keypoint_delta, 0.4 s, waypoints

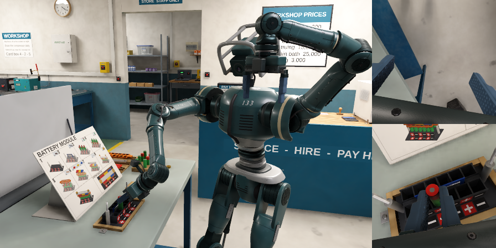R -242 535 982, -71 64 29, 38 0 92, 17. L 235 116 845, 0 100 0, 68 0 -73, 110. Base. Camera 610, 0 23 97, 100 -1 0

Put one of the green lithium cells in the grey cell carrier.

R500513500507500515494500484 L500500500 B500500500
